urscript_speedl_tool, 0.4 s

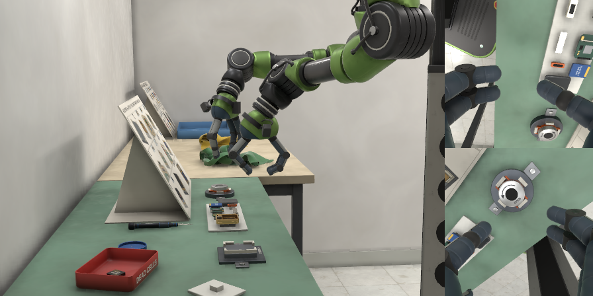R 4 234 1514, -1 100 0, 60 0 80, 61, tips 0 -39 146, 12 38 146, -12 38 147. L 84 266 1338, 1 100 0, -100 1 -7, 35, tips 0 26 129, 12 -25 131, -12 -26 131. Base. Camera 356, 0 15 99, 100 2 0

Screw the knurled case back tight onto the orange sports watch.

speedl(in_tool([-0.002, 0.001, -0.007, 0.00, 0.00, 0.00]), a=5) # right
rq_move(133) # right
set_thumb([0.000, 0.000, 0.000]) # right
set_index([0.000, 0.000, 0.000]) # right
set_middle([0.000, 0.000, 0.000]) # right
speedl(in_tool([0.000, 0.000, 0.000, 0.00, 0.00, 0.00]), a=5) # left
rq_move(185) # left
set_thumb([0.000, 0.000, 0.000]) # left
set_index([0.000, 0.000, 0.000]) # left
set_middle([0.000, 0.000, 0.000]) # left
set_base([0.000, 0.000, 0.000])
